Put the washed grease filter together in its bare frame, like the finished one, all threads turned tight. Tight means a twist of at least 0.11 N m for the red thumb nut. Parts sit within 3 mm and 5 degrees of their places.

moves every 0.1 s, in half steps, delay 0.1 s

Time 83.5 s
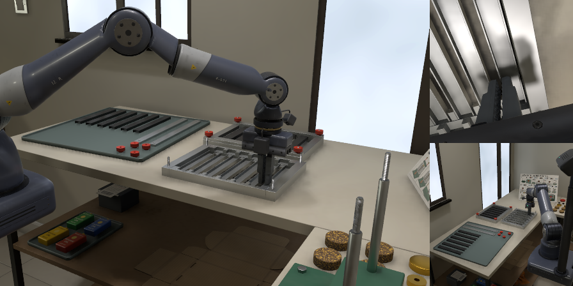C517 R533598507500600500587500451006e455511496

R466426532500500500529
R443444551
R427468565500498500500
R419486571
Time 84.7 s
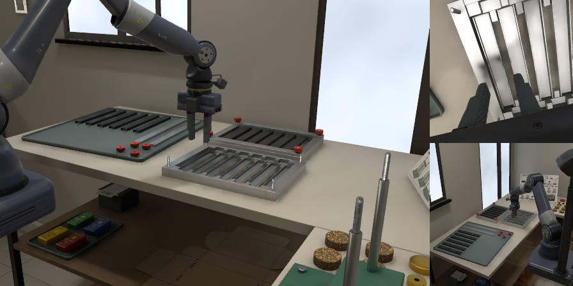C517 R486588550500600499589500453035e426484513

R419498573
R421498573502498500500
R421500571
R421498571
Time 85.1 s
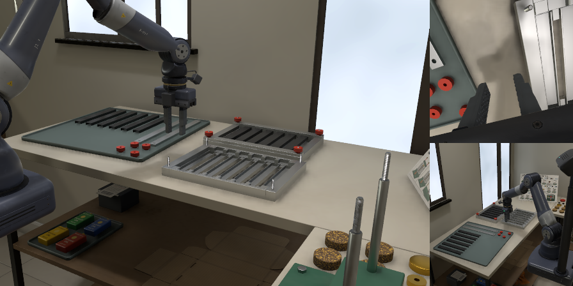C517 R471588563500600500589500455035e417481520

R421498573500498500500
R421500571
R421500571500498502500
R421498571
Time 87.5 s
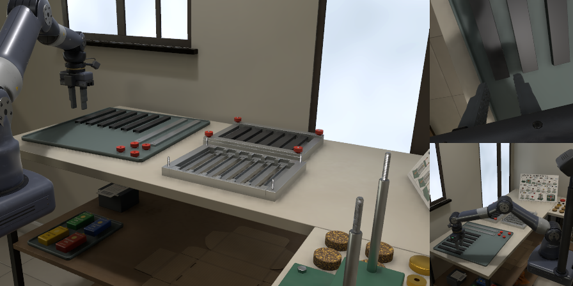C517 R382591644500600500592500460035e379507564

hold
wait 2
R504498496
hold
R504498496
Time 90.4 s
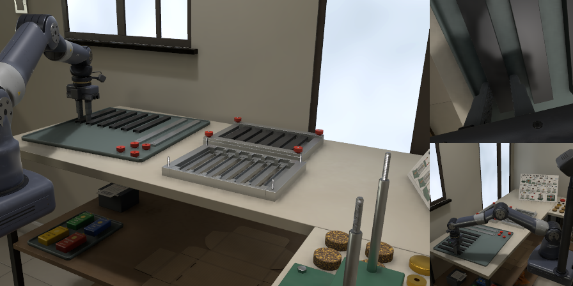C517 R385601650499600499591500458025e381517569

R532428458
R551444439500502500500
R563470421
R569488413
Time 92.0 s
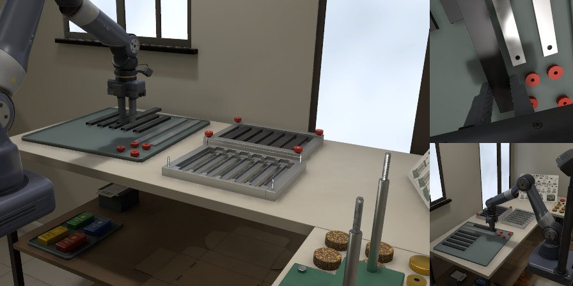C517 R440588585500600500589500454025e404478527

R569498415
R569498415
R569498413498502498500
R569498413
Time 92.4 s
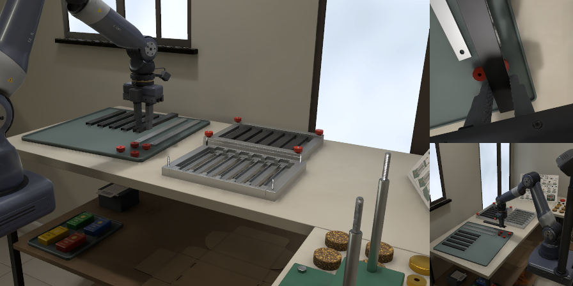C517 R455588567499600500589501453025e409477518

R569498415500502500500
R569500415
R569500415
R569500415
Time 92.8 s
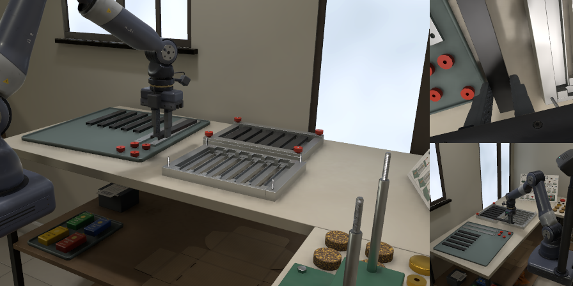C517 R472588546499600500588501452025e416477511

R567504417500502498500
R559520425
R549536439
R530544460
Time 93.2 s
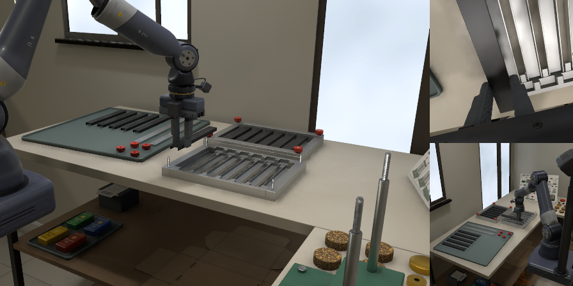C517 R484591531500600500588500452025e425480505

R514540484
R502522496
hold
R498498500
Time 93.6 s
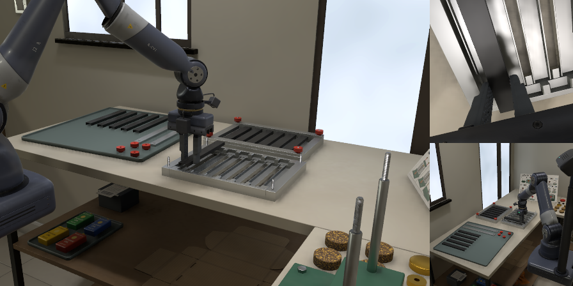C517 R487597528500600500588500452025e428483506

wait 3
R498500500
R496500502
hold
hold
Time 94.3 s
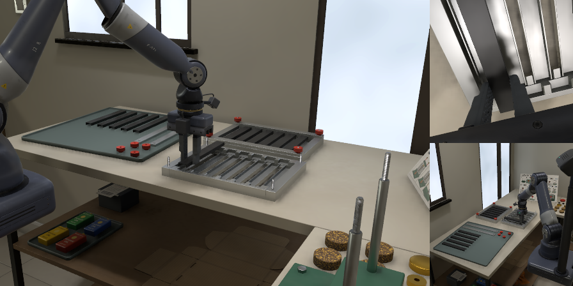C517 R487598528500600500588500452025e428483506

hold
R500500498
R502504498
R502508500
R500510500
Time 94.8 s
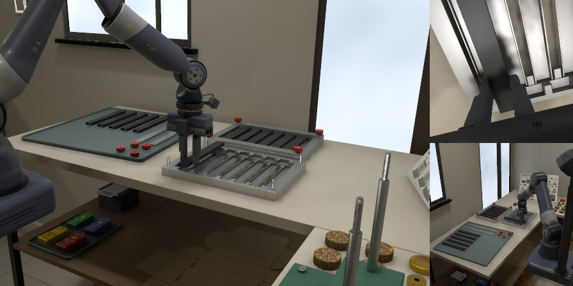C517 R487598528500600500587500452025e429483506

R500510500
R500510500
R498510500
R498510500
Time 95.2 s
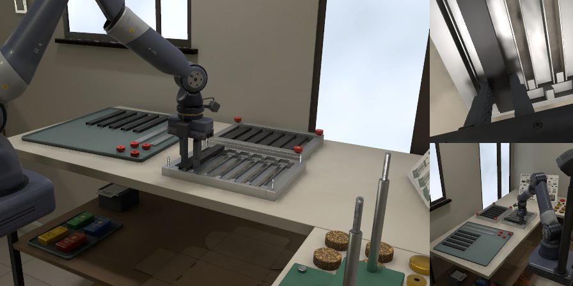C517 R487601528500600500587500452025e430484506

R498508500
hold
hold
R500498498500500500510
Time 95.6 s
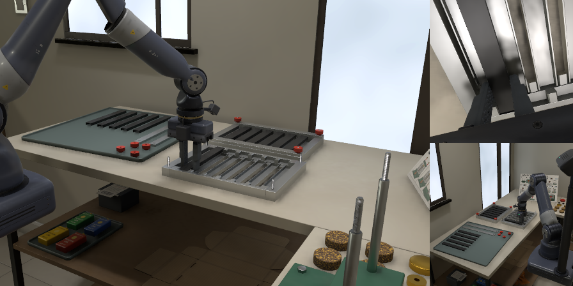C517 R487602528500600500587500452025e430485507

R500498498500500500505
hold
R498500500
R498492500
R498472502
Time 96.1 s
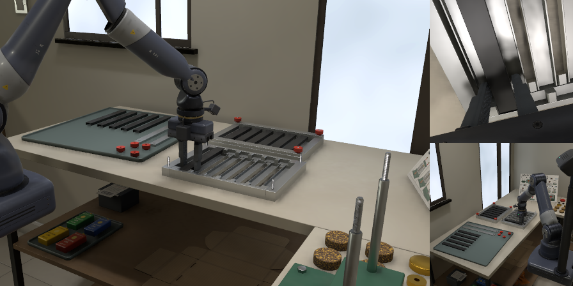C517 R487602528500600500587500452030e430485507

R492450510
R476436528
R460440546500500500505
R445460565
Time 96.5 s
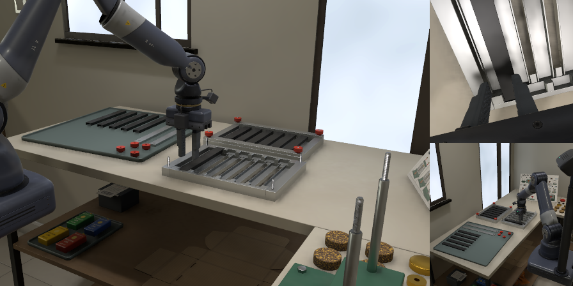C517 R484591532500600500587500452030e422479507

R437482575
R433494581
R433498581500498502500
R433500581
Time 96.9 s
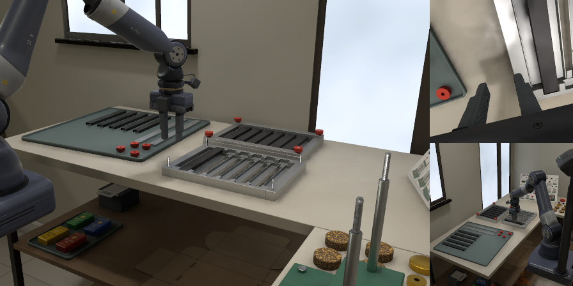C517 R468588551500600499588500452035e414477513

R433500579502498500500
R433500579
R433498581500498500500
R433498581
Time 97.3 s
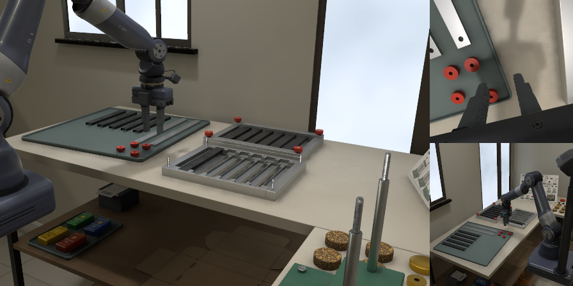C517 R455588566500600500588500453035e408477521

R435500579502498500500
R433500579
R435500579
R433498581500498502500
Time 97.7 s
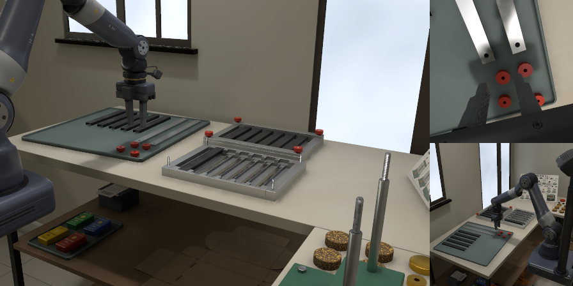C517 R439588586500600500589500454035e403479529

R433498581
R435500579502498500500
R433500579502498500500
R433498579
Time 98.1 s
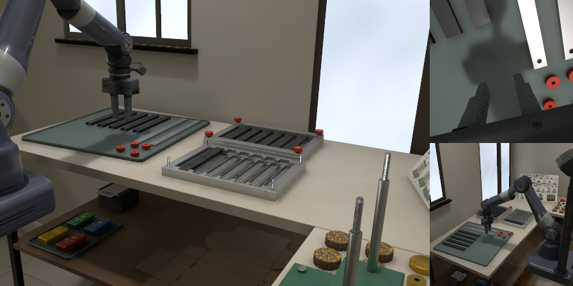C517 R424588604500600500589500455035e397483538

R433500581
R435500581500498500500
R435500579
R433498579502498500500
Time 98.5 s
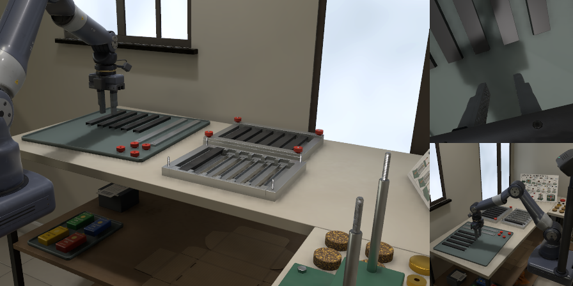C517 R410588622500600499590499456035e391491549

R435500577
R441502571
R449508561
R464514544
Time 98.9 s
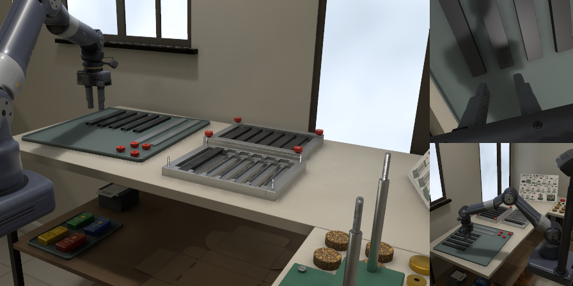C517 R398588636500600500590500457035e386501559

R480514524
R494506508
R498500500
hold
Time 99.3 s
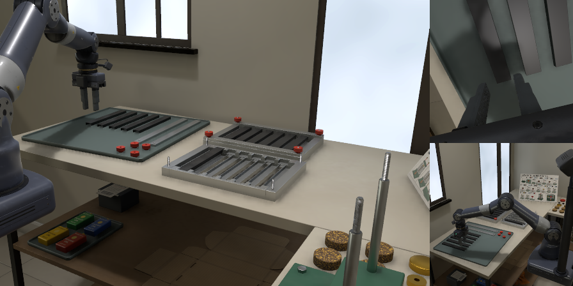C517 R394591641500600500590500457035e384505561

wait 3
R502498496
R504496494
hold
hold
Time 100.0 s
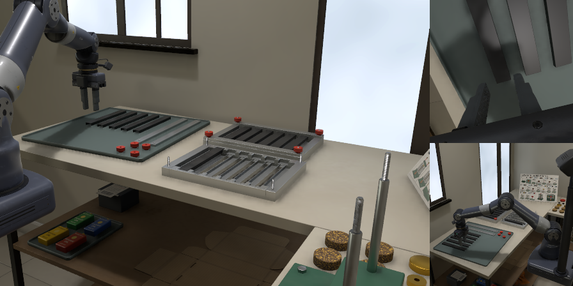C517 R394591640500600500590500457035e385504561

hold
R508522514500498500500
R514546528
R512558522
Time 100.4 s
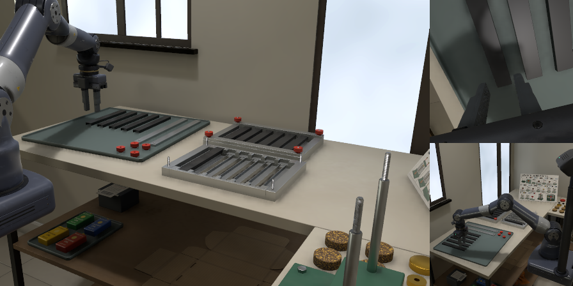C517 R395596644500600500591500458035e385510564

R506552508
R502534498
R502514496
hold
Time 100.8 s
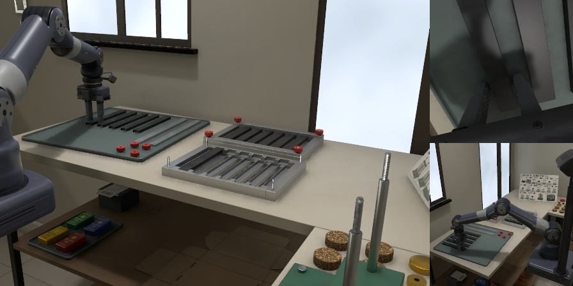C517 R396604645500600500591500458035e386514567

R500498498
R500498498500500500465
hold
hold
hold
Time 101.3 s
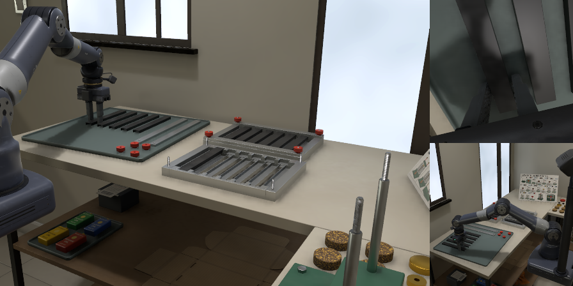C517 R396604645500600500591500458026e386515567

hold
hold
R502476496
R504452492
R516432478
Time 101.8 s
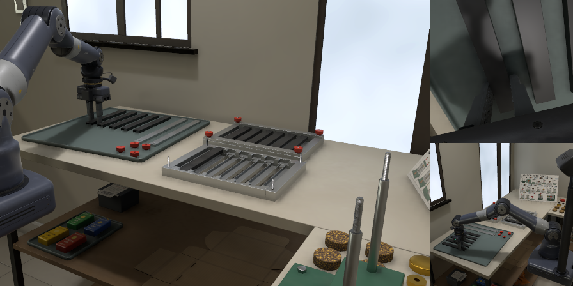C517 R396599645500600500591500458025e386512566

R532428458
R551444439500502502500
R561470423
R567488413
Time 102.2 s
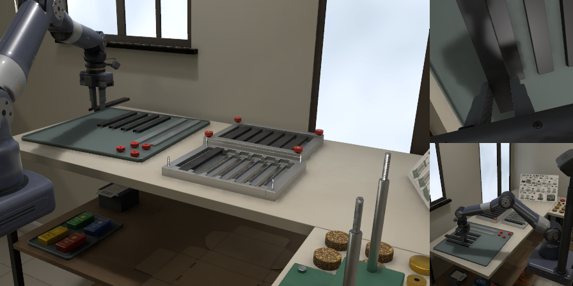C517 R404589635499600500590501457025e390498556

R567494413
R567496413500502498500
R569496413
R569498413500502500500
